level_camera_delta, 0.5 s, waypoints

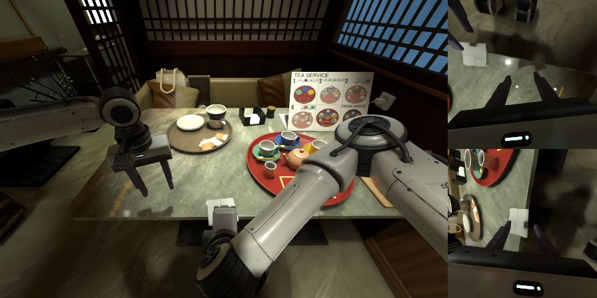R 2 465 215, 0 77 64, 1 64 -77, 62. L -195 401 286, 1 100 0, -94 1 -35, 63. Base. Camera 513, 0 66 75, 100 0 0

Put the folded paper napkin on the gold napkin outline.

R500553540500500500503 L500500500500500500500 B500500500
